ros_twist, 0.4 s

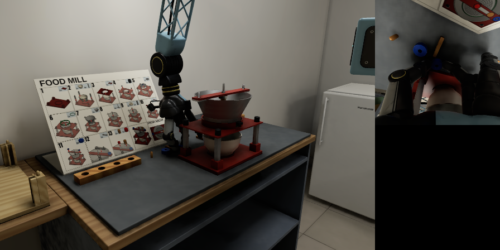R 655 -67 42, -16 -2 -99, 3 -100 1, 24, tips 0 -26 175, 30 107 171, 0 21 177, -30 106 171. Base. Camera 175 722 393, 47 -83 -29, -87 -50 0

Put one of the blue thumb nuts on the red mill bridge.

twist: {linear: {x: 0.001, y: 0.001, z: 0.142}, angular: {x: 0.00, y: 0.00, z: 0.00}}
gripper: {position: 0.009}
thumb: {thumb_x: 0.000, thumb_y: 0.000, thumb_z: 0.000}
index: {index_x: 0.000, index_y: -0.014, index_z: 0.006}
middle: {middle_x: 0.000, middle_y: 0.000, middle_z: 0.000}
ring: {ring_x: 0.000, ring_y: -0.025, ring_z: 0.015}
cmd_vel: {linear: {x: 0.000, y: 0.000}, angular: {z: 0.000}}
